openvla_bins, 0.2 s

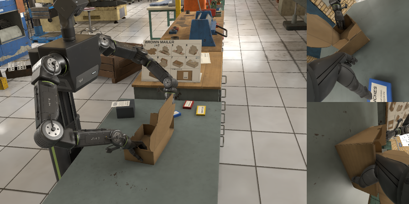R -54 274 1472, 58 81 6, 37 -32 87, 4, tips 13 29 104, 21 45 105, 2 45 105, -10 44 102, -23 43 91. L 85 89 1807, 10 83 54, 24 -55 80, 81, tips 13 10 103, 18 -89 104, 4 -90 106, -11 -90 102, -24 -88 86. Base. Camera 900, -6 -90 -43

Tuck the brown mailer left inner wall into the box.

128 128 128 128 128 128 0 128 128 128 128 128 128 128 128 128 128 128 128 128 128 128 128 128 128 128 127 128 255 128 128 128 128 128 128 128 128 128 128 128 128 128 128 128 128 128 128
